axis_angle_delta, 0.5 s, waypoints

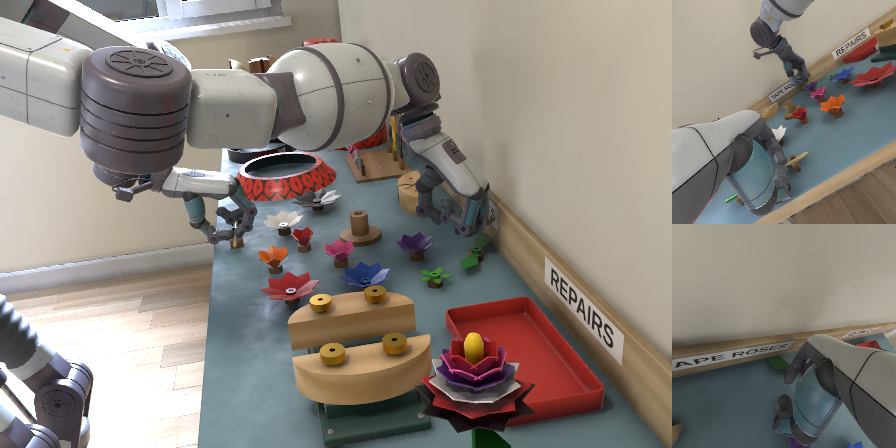R 863 -58 38, -21 17 -96, 74 -62 -27, 10, tips 24 37 133, 26 80 135, 8 54 93. L 493 70 11, 31 3 -95, -95 -9 -31, 0, tips 24 -46 133, 28 -67 135, 8 -54 91. Base. Camera 692 -1054 503, -1 92 -40, 99 -3 -10

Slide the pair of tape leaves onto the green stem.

right position: 2.2 -5.3 -0.3; rotation: -0.64 -0.72 -0.27 13.4; thumb: 0.0 0.1 0.0; index: -0.1 0.0 0.0; middle: 0.0 0.0 0.0
left position: 0.0 0.0 0.0; gripper: 0.0; thumb: 0.0 -0.2 -0.1; index: 0.1 0.4 -0.2; middle: 0.0 0.0 -0.8
base: 0.0 0.0 0.0
